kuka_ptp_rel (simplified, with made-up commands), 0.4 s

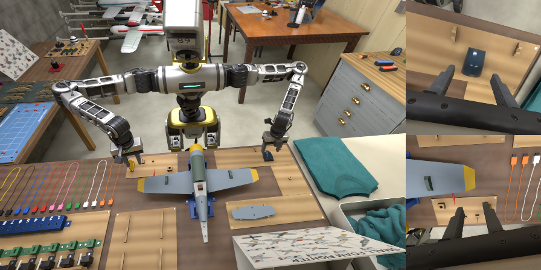R joints 109 68 -109 123 95 -85 44, 360 -270 177, 0 0 -100, 18 -98 0, 36. L joints 89 97 -112 129 75 -73 -146, 268 382 64, -1 0 -100, 0 100 0, 68. Torso joints 475. Base. Camera 870 -34 851, -69 7 -72, 11 99 0

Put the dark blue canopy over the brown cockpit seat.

L: PTP_REL {A1 -4.06, A2 -2.84, A3 -3.25, A4 -3.01, A5 -3.63, A6 6.88, A7 0.94}
